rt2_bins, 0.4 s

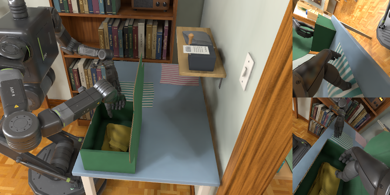R 381 -180 902, 0 0 -100, 19 98 0, 37, tips 15 21 124, 21 73 125, 4 73 125, -12 73 122, -28 75 109. L 361 154 774, 45 -5 -89, 6 100 -2, 96, tips 17 8 122, 21 -105 124, 4 -106 125, -13 -107 122, -28 -104 102. Base. Camera 526 -984 1623, 1 78 -62, 100 0 1

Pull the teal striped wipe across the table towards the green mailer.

0 128 128 128 128 128 128 157 128 128 128 128 128 128 128 128 128 128 128 128 128 128 128 128 129 138 128 128 128 0 127 129 128 128 127 128 128 128 128 128 128 128 128 128 128 128 128 128
